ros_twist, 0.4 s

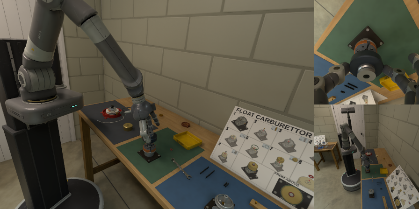R 561 208 983, 28 15 -95, -40 91 2, 67, tips 0 -47 176, 30 94 176, 0 43 178, -30 100 175. Base. Camera 905 -392 1418, -43 82 -37, 87 49 8

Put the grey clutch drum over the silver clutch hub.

twist: {linear: {x: 0.003, y: -0.001, z: -0.020}, angular: {x: 0.00, y: 0.00, z: 0.00}}
gripper: {position: 0.052}
thumb: {thumb_x: 0.000, thumb_y: 0.000, thumb_z: 0.000}
index: {index_x: 0.000, index_y: 0.000, index_z: 0.000}
middle: {middle_x: 0.000, middle_y: 0.000, middle_z: 0.000}
ring: {ring_x: 0.000, ring_y: 0.000, ring_z: 0.000}
cmd_vel: {linear: {x: 0.000, y: 0.000}, angular: {z: 0.000}}
